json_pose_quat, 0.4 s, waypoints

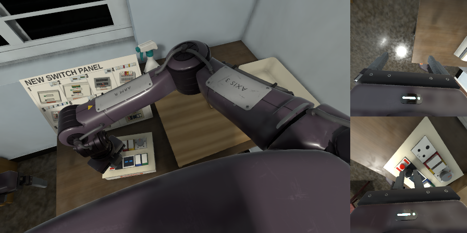R 338 132 87, 0 0 -100, 63 -78 0, 24. L 332 421 127, 0 0 -100, 0 -100 0, 110. Base. Head -20 60. Camera 117 -19 701, 47 -17 -87, -34 -94 0
{"right": {"position": [0.338, 0.132, 0.087], "rotation": [0.002, 0.943, 0.332, 0.001], "gripper": 0.024}, "left": {"position": [0.332, 0.421, 0.127], "rotation": [0.001, 1.000, 0.000, -0.001], "gripper": 0.110}, "base": [0.000, 0.000, 0.000], "head": [-0.348, 1.049]}

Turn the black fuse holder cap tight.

{"right": {"position": [0.338, 0.132, 0.088], "rotation": [0.002, 0.791, 0.612, 0.000]}, "left": {"rotation": [0.000, 1.000, 0.000, -0.001]}}
